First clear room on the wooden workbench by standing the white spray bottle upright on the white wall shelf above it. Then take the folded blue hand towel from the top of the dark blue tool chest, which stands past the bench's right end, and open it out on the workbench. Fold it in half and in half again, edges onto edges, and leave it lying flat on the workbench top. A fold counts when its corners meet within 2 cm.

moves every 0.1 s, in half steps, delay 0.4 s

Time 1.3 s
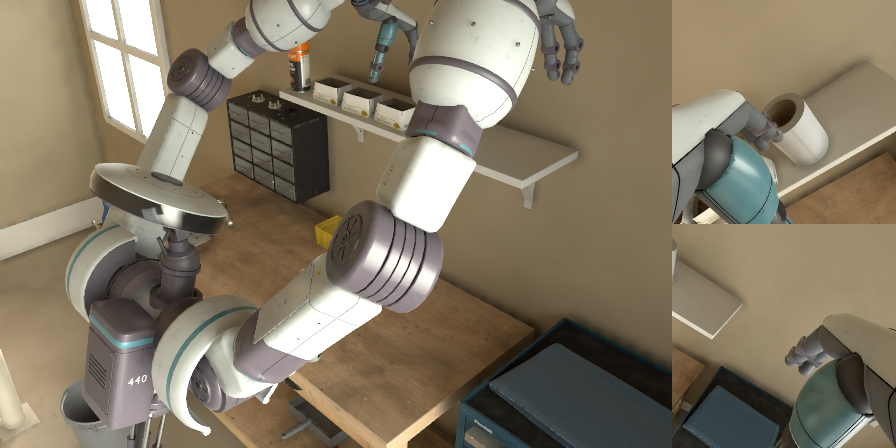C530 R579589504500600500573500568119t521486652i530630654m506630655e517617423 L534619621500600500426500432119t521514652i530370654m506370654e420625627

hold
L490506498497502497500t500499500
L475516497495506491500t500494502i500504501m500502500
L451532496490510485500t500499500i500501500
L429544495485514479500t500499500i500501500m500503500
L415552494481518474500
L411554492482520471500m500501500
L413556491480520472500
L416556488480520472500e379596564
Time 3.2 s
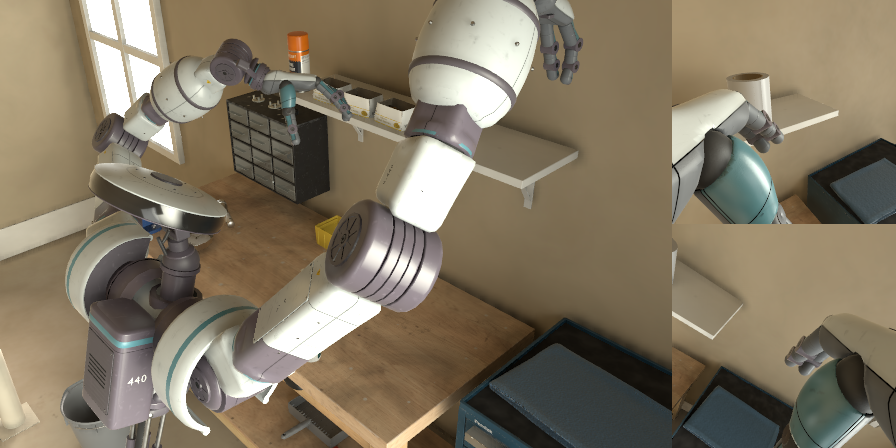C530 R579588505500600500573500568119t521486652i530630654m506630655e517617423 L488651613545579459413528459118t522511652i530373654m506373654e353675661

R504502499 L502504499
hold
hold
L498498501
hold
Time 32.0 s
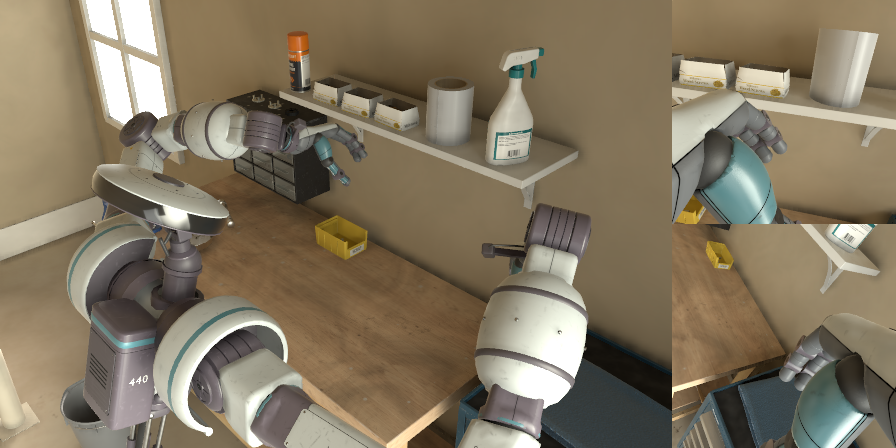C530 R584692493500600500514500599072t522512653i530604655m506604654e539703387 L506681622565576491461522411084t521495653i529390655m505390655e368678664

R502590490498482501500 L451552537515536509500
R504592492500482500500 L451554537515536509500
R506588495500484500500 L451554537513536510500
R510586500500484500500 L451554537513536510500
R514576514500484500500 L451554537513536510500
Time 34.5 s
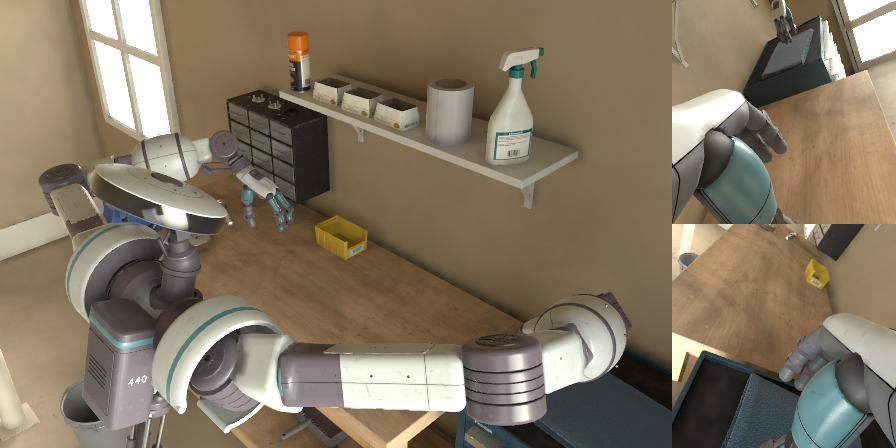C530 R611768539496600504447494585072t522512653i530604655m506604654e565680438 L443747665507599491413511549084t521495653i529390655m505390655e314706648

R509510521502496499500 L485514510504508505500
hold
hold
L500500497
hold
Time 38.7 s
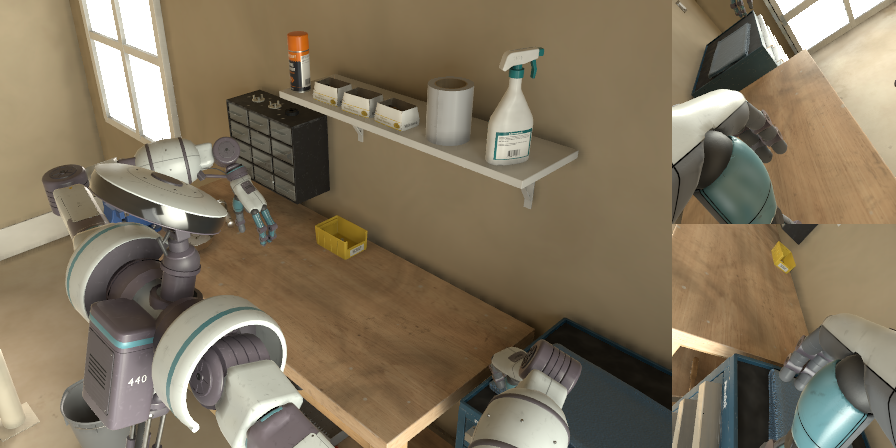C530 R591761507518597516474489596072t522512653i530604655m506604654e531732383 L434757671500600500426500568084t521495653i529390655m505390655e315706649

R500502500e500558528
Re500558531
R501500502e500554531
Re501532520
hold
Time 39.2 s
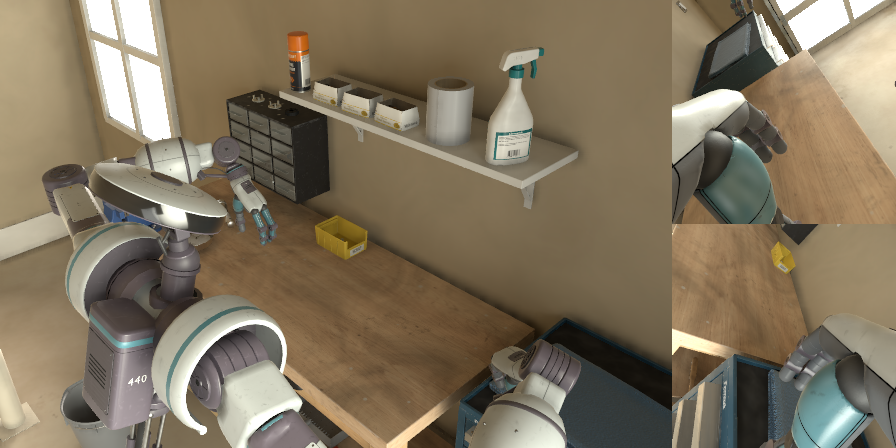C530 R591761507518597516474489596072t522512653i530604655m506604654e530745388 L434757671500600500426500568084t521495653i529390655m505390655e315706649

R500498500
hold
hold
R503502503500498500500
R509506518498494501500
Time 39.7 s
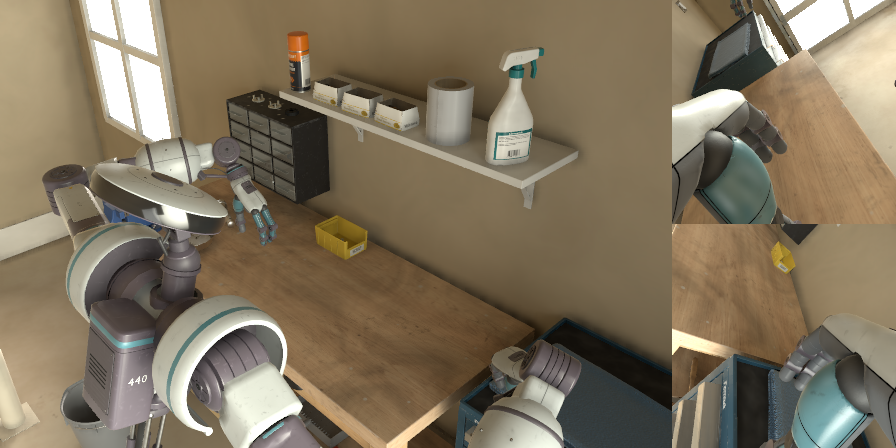C530 R591761507518597516474489596072t522512653i530604655m506604654e530755393 L434757671500600500426500568084t521495653i529390655m505390655e315706649

R519512533497490505500
R525516544495488507500e549444522
R528518544495488507500e548452528
R528516544497488505500e545470540
R526518545497486505500e541502557
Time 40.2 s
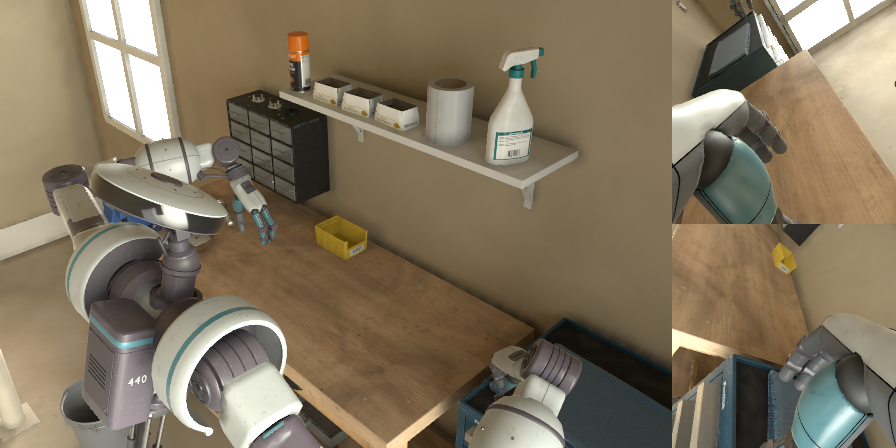C530 R592762509518597516472489595072t522512653i530604655m506604654e532754394 L433757671500600500426500568084t521495653i529390655m505390655e315706649

R530516550497486505500e542522574
R532524556495484507500
R535526562495484507500
R541522570495482507500
R546528579493478508500
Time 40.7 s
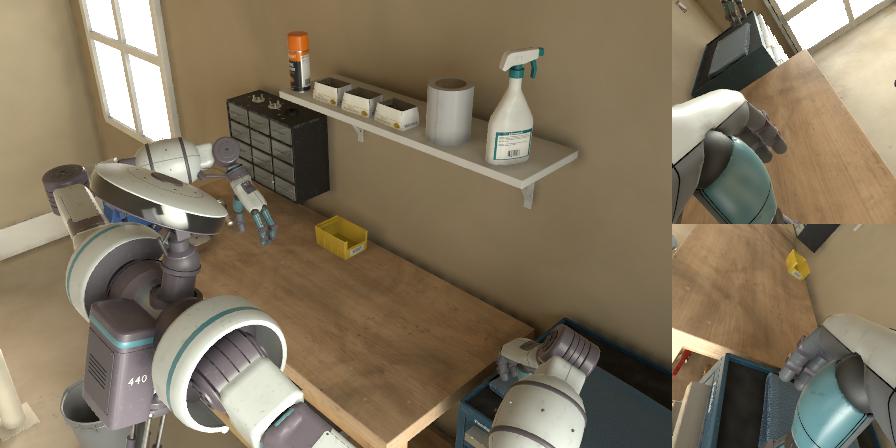C530 R599766520510599513461491592072t522512653i530604655m506604654e546747407 L434756671500600500426500568084t521495653i529390655m505390655e315706649

R549536586492476509500
R549542589491478508500
R544554577494484505500
R535562559496492501500
R522560534
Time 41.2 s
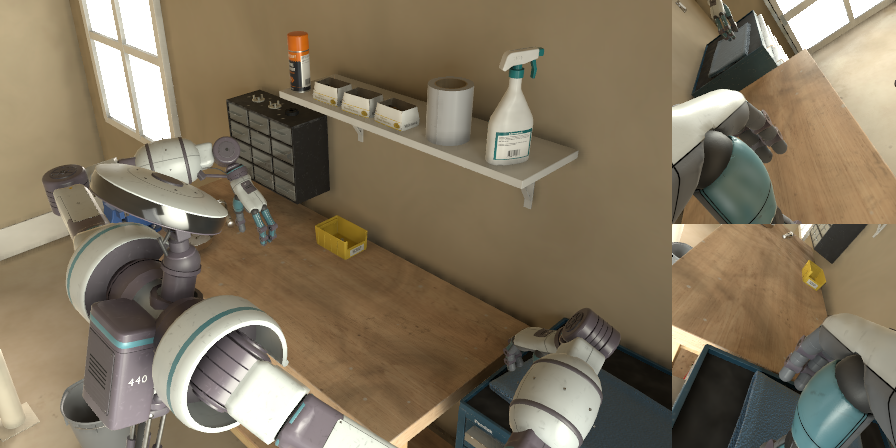C530 R609773537500600510447492584072t522512653i530604655m506604654e557755438 L433757671500600500426500568084t521495653i529390655m505390655e315706649

R513548516
R505534503
R500524500
R500516500
hold
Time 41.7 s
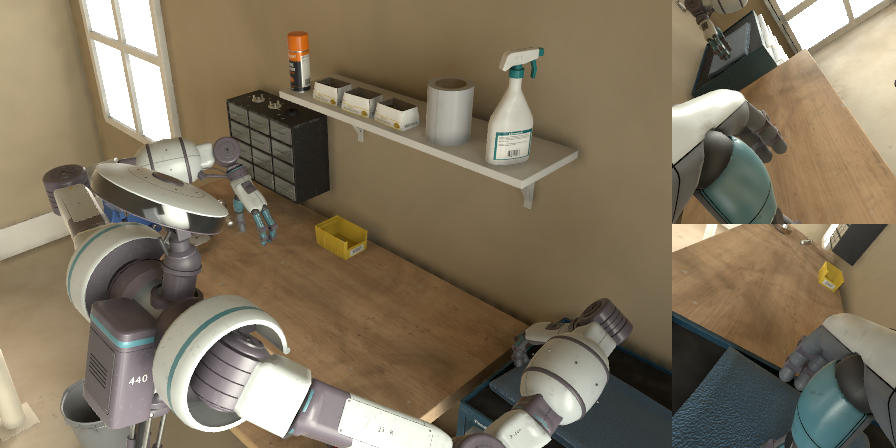C530 R618786552495600505439493579072t522512653i530604655m506604654e560757459 L434757671500600500426500568084t521495653i529390655m505390655e315706649

hold
Rt499500500
hold
R502510499t499502500i500498500m500498500
R502506499t499505500i500495500m500495500
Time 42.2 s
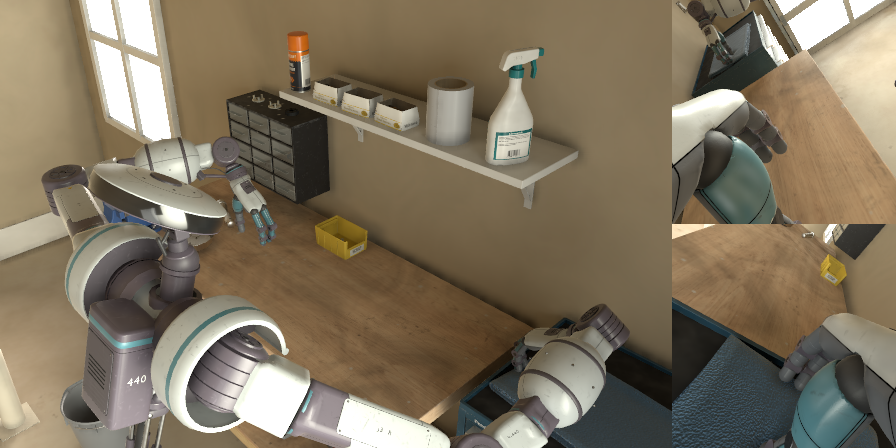C530 R618789552497600505440494580072t522512653i530604655m506604654e560758459 L433757671500600500426500568084t521495653i529390655m505390655e315706649

hold
R500506500t500505500i500495500m500495500
Rt500505500i500495500m500495500
Ri500495500m500495500
Rt500505500i500495500m500495500
Rt500505500i500494500m500495500
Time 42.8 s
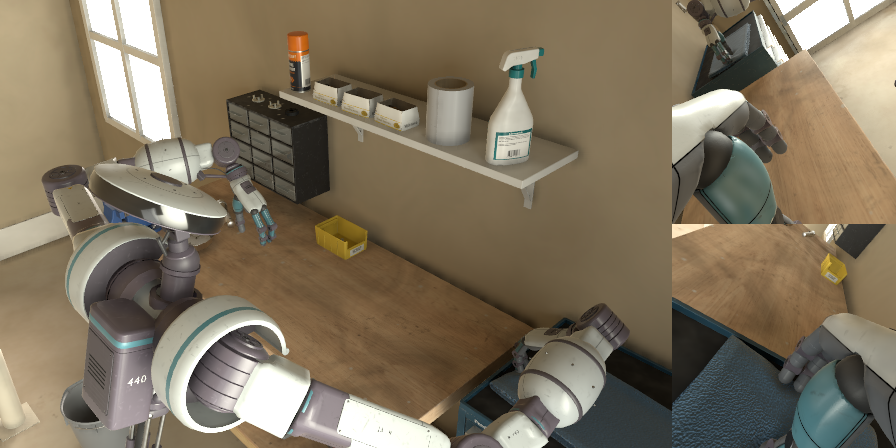C530 R618789552497600505440494580067t522513653i530600655m506601654e560758459 L433757671500600500426500568084t521495653i529390655m505390655e315706649

Rt500506500i500494500m500495500
Ri500494500m500495500
Rt500506500i500494500m500495500e504488492
Rt500506500i500494500m500495500e511470481
Rt500501500i500494500m500495500e515460475
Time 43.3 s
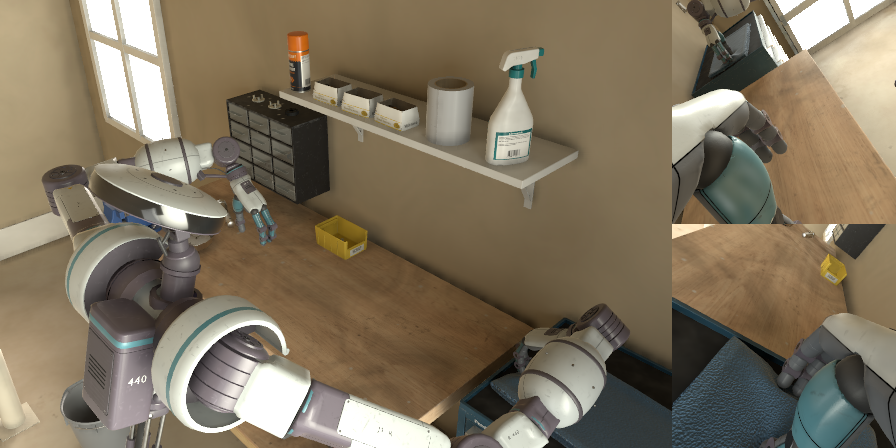C530 R618789552497600505440494580058t521515653i530592655m506593654e560758459 L433757671500600500426500568084t521495653i529390655m505390655e315706649

Ri500493500m500495500e515460475
R500506500i500493500m500495500e514458476
Ri500493499m500495500e514456479
Rt500501500i500493499m500495500e512458480
Ri500493500m500495500e512460483
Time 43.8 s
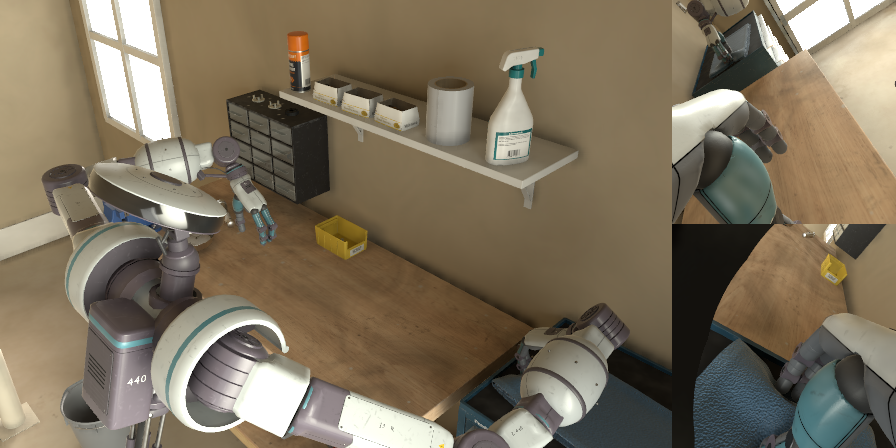C530 R618789553497600505439494579048t521517653i529584655m506585654e562751455 L433757671500600500426500568084t521495653i529390655m505390655e315706649

Rm500495500e512458483
Ri500494500m500495500e510458487
Ri500493499m500495500e510458490
R502506496i500493499m500495500e507468492
Ri500493500m500495500e505482493
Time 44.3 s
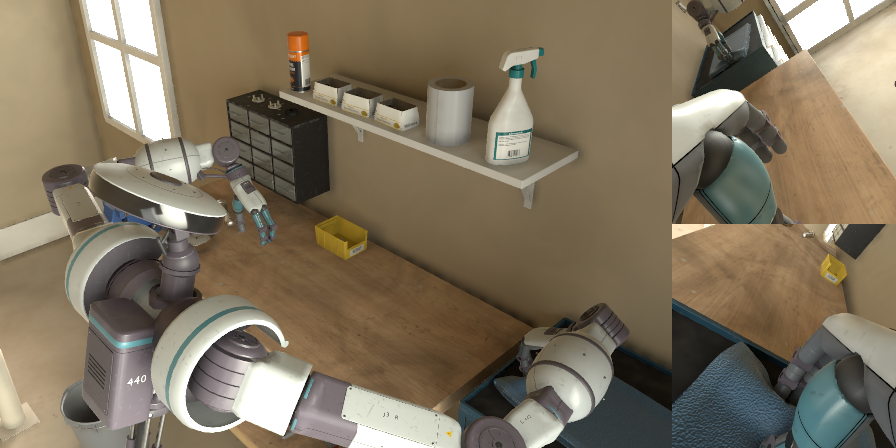C530 R618789553497600505440494580040t521516653i529575655m506579654e565741451 L433757671500600500426500568084t521495653i529390655m505390655e315706649

Ri500494500m500495500
Ri500493499m500494500
Rm500494499
R502508499m500494499
Rm500494499
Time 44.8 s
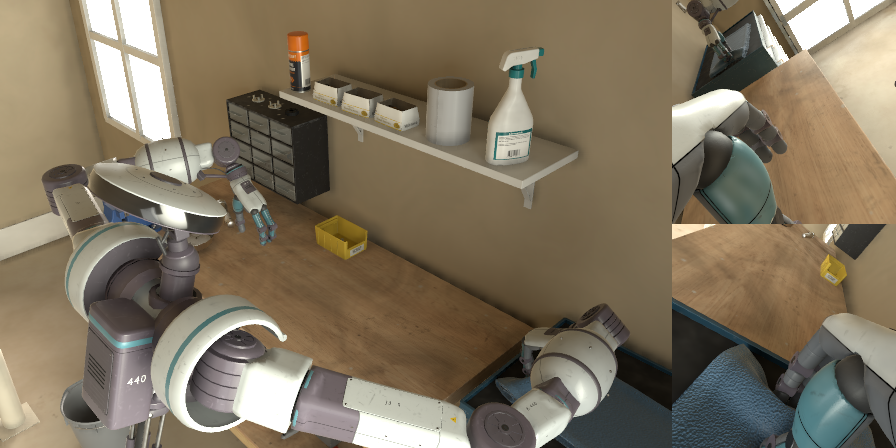C530 R618789553497600505440494579032t521517653i530567656m506571655e567732449 L433757671500600500426500568084t521495653i529390655m505390655e315706649

Rm500495500
Rt501517499i500493498m500498499
Rt502531495i499485494m500494496
Rt503542490i499478490m501490494
Rt503539489i499480490m501489494
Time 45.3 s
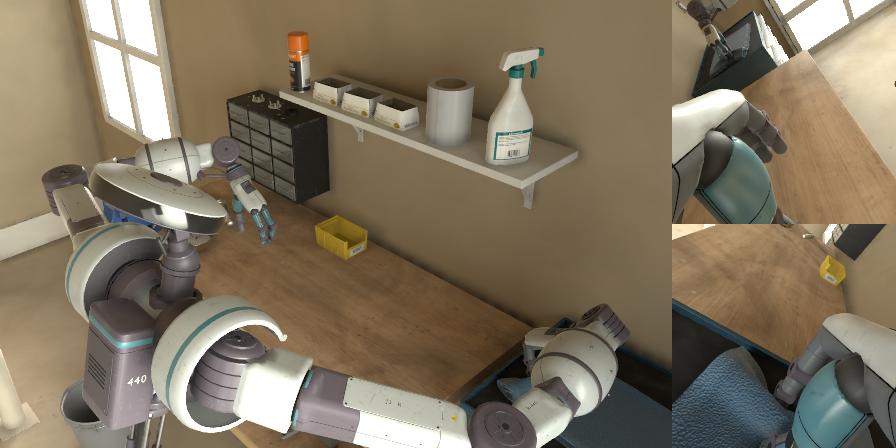C530 R618789553496600505440494579026t521516653i530562655m506564655e567732449 L433757671500600500426500568084t521495653i529390655m505390655e315706649

hold
R496494501t504538489m500490496
R492476499t503538489
R487444497t503538489
R483412495t504539488
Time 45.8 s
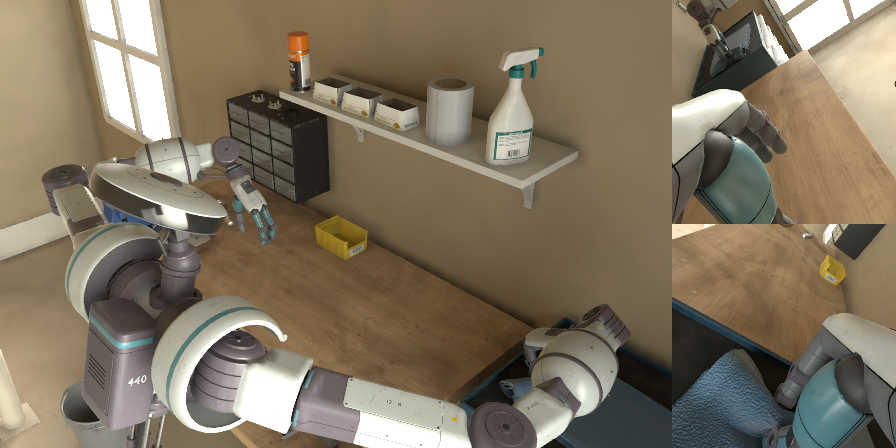C530 R618789552496600505440494580012t521526653i529556653m507560653e567732448 L433757671500600500426500568084t521495653i529390655m505390655e315706649

R483408495
R487430497
R492464499
R498484501
hold
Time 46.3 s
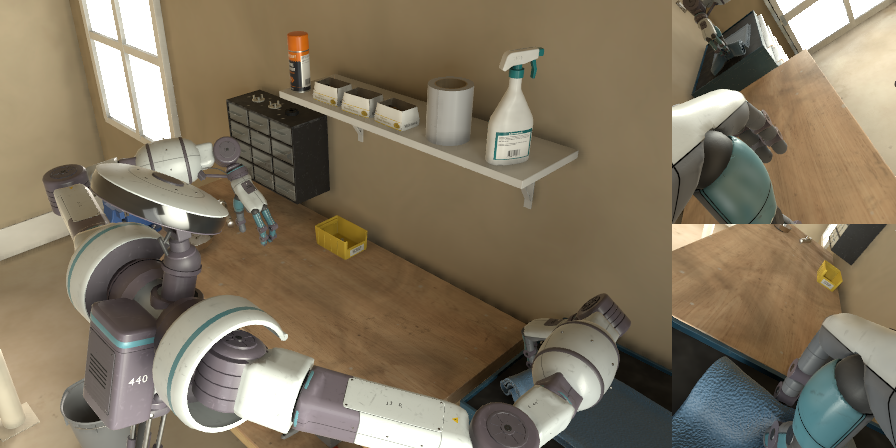C530 R616776552496600506440493580010t521528653i529559654m504559654e567727445 L434756671500600500426500568084t521495653i529390655m505390655e315706649

hold
hold
hold
hold
hold
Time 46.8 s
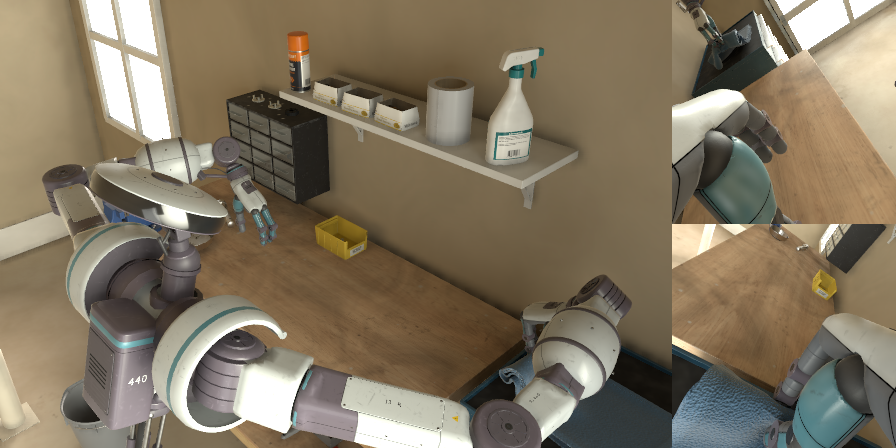C530 R614769552496600506440493579010t521528653i529559654m504559654e567726444 L434757671500600500426500568084t521495653i529390655m505390655e315706649

hold
hold
hold
hold
R500500500
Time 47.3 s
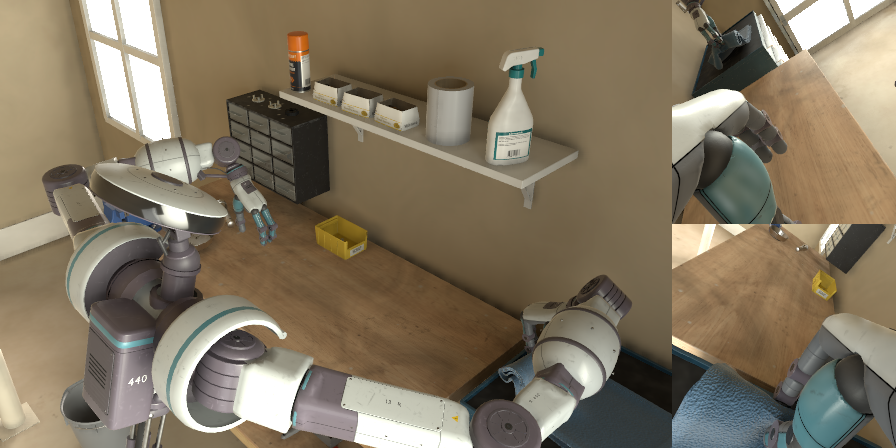C530 R614769552496600506440493579010t521528653i529559654m504559654e568726444 L434757671500600500426500568084t521495653i529390655m505390655e315706649

hold
R496492501e502490499
R490482503499498498500
R477460506497498497500
R465446510496498498500
R454424514495498497500
R447414514495496497500e503464495
R440412518496496495500
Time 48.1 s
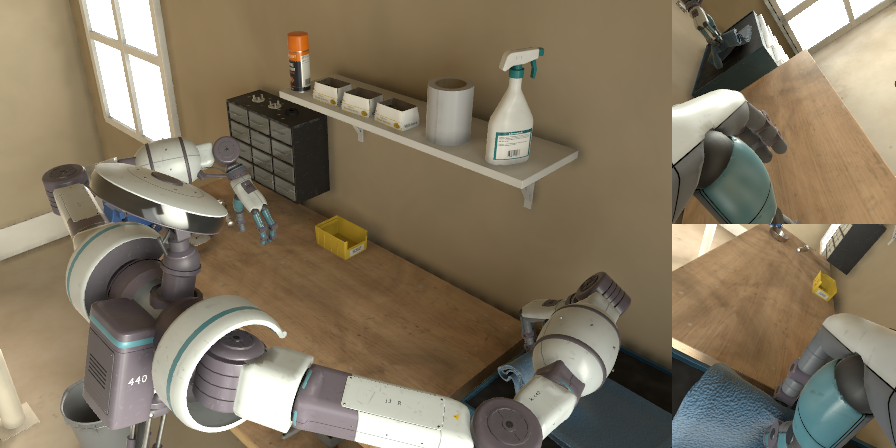C530 R612766552497600505439494579010t522528653i529559654m504559654e568724444 L434757671500600500426500568084t521495653i529390655m505390655e315706649

R435416522496496498500t503539488
R426426529497494500500
R424434536497494500500
R419444543499494498500
R416450545500494500500e506482526
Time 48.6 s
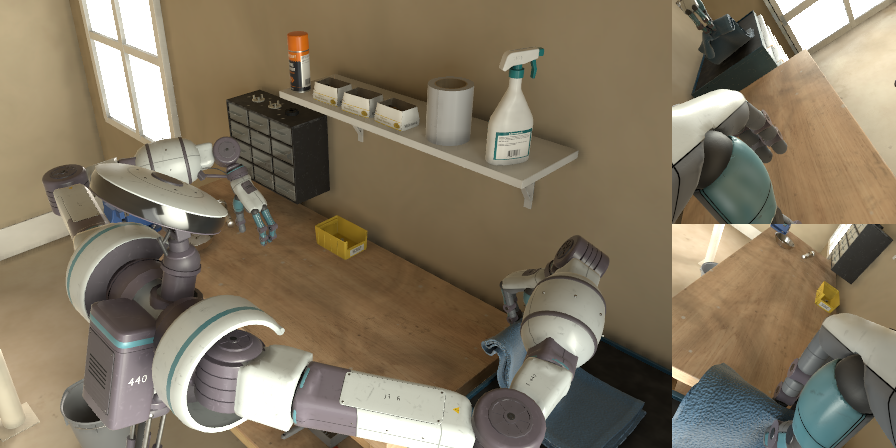C530 R599746556500600501437499577010t522528653i529559654m504559654e569717443 L434757671500600500426500568084t521495653i529390655m505390655e315706649

R412464550e506486533
R414474556498496501500e506490539
R415490564e506498546
R418500567e506502549
R420514570e504508553
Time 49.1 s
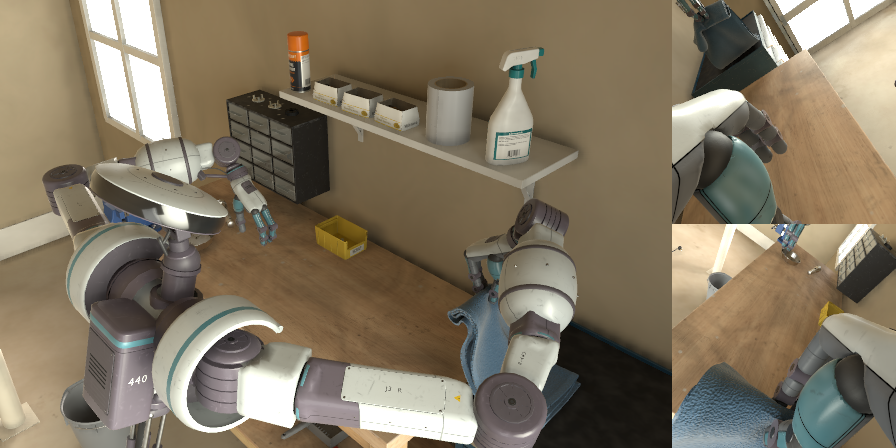C530 R581733566501600500433500575010t522529654i529559654m504559654e570714448 L434757671500600500426500568084t521495653i529390655m505390655e315706649

R423524570e503510554
R427536569499500498500e501510558
R433548567496500495500e499514560
R436558564495502494500e498516561
R438566563494502492500e496516562
